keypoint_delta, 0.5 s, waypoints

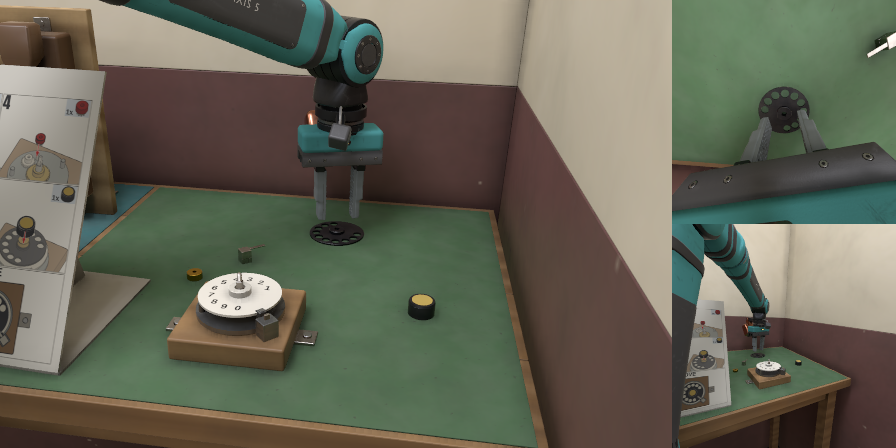R 11 347 823, -1 100 0, -98 -1 -21, 38. Camera 1189, 1 41 91, 100 -2 0

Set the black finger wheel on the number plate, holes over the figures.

R498523500502500500502501499
